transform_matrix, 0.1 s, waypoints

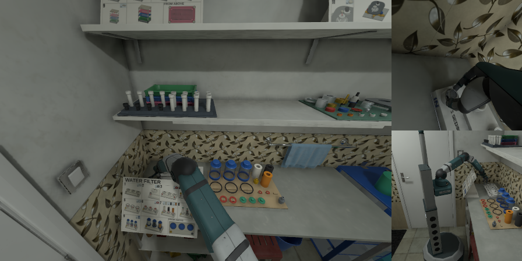R 735 236 63, 0 0 -100, 95 31 0, 10, tips 15 31 124, 15 69 125, 6 44 65. Base. Camera 27 149 847, 83 -23 -50, -27 -96 0
matrix: -0.307 0.952 0.002 0.735 0.952 0.307 0.002 0.236 0.001 0.002 -1.000 0.063; gripper: 0.010; thumb: 0.015 0.031 0.124; index: 0.015 0.069 0.125; middle: 0.006 0.044 0.065
base: 0.000 0.000 0.000

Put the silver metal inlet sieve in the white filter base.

matrix: -0.307 0.952 0.002 0.735 0.952 0.307 0.001 0.235 0.000 0.002 -1.000 0.063; gripper: 0.016; thumb: 0.015 0.025 0.124; middle: 0.006 0.043 0.069
